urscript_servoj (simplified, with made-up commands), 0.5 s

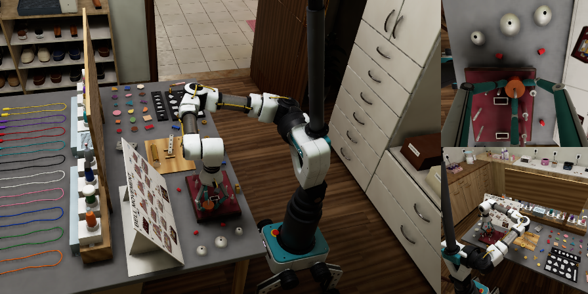R joints 112 20 -87 101 -83 94 -68, 483 52 49, 1 0 -100, 87 -49 1, 40, tips 0 -25 198, 23 14 199, -23 14 199. Torso joints 174. Base. Camera 758 982 1228, -23 -71 -67, -96 26 6
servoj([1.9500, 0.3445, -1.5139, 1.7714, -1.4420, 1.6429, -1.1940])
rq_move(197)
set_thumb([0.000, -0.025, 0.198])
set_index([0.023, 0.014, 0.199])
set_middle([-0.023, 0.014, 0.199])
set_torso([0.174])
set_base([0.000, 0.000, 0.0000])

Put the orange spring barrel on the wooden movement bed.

servoj([1.9459, 0.3458, -1.5163, 1.7725, -1.4454, 1.6391, -1.1947])
rq_move(186)
set_thumb([0.000, -0.030, 0.199])
set_index([0.026, 0.016, 0.200])
set_middle([-0.027, 0.016, 0.200])
set_base([0.000, 0.000, 0.0001])
